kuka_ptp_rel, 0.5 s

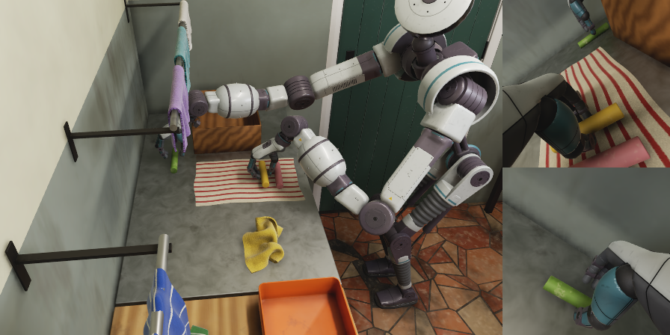R joints 90 5 -29 39 19 -61 16, 1061 -130 851, 0 0 -100, 100 0 0, 48, tips 21 24 153, 30 92 155, 5 92 155. L joints 59 20 -42 113 11 -97 46, 692 19 832, -2 0 -100, -100 -1 2, 25, tips 22 -35 153, 30 -80 155, 6 -81 154. Torso joints 438. Base. Camera 867 1406 1913, -7 -79 -60, -100 9 -1

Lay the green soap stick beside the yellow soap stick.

R: PTP_REL {A1 -0.16, A2 -0.17, A3 0.01, A4 -0.75, A5 -0.09, A6 0.81, A7 -0.10}
R: GRIP(42.9)
R: SET_thumb({thumb_x 0.0, thumb_y 2.8, thumb_z 0.0})
R: SET_index({index_x 0.0, index_y -2.4, index_z -0.7})
R: SET_middle({middle_x 0.0, middle_y -2.5, middle_z -0.5})
L: PTP_REL {A1 -0.26, A2 0.03, A3 -0.09, A4 -0.20, A5 -0.19, A6 0.41, A7 0.02}
L: GRIP(10.0)
